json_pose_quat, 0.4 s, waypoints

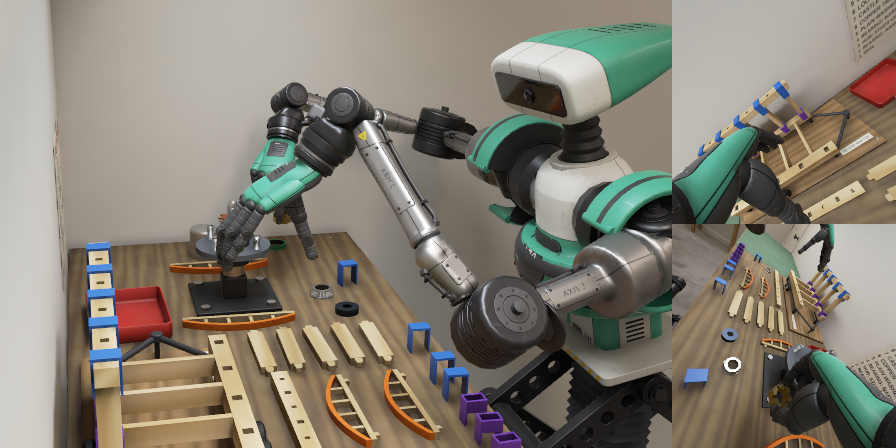R 463 -383 993, 1 0 -100, 44 90 0, 14, tips 15 27 124, 15 66 125, 7 45 63, -10 43 56, -22 42 51. L 583 110 1095, 0 0 -100, -100 0 0, 96, tips 15 12 123, 21 -106 124, 4 -106 125, -13 -107 122, -28 -104 102. Base. Camera 819 1328 1541, -25 -92 -31, -97 25 2
{"right": {"position": [0.463, -0.383, 0.993], "rotation": [0.003, 0.228, 0.974, 0.001], "gripper": 0.014, "thumb": [0.015, 0.027, 0.124], "index": [0.015, 0.066, 0.125], "middle": [0.007, 0.045, 0.063], "ring": [-0.010, 0.043, 0.056], "little": [-0.022, 0.042, 0.051]}, "left": {"position": [0.583, 0.110, 1.095], "rotation": [0.001, 0.708, -0.707, -0.001], "gripper": 0.096, "thumb": [0.015, 0.012, 0.123], "index": [0.021, -0.106, 0.124], "middle": [0.004, -0.106, 0.125], "ring": [-0.013, -0.107, 0.122], "little": [-0.028, -0.104, 0.102]}, "base": [0.000, 0.000, 0.000]}

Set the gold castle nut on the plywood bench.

{"right": {"position": [0.446, -0.397, 0.924], "rotation": [0.003, 0.089, 0.996, 0.002], "gripper": 0.001, "thumb": [0.017, 0.044, 0.119], "index": [0.017, 0.049, 0.120], "ring": [-0.010, 0.043, 0.055], "little": [-0.021, 0.041, 0.052]}, "left": {"position": [0.584, 0.110, 1.095], "rotation": [0.001, 0.707, -0.707, 0.000]}}
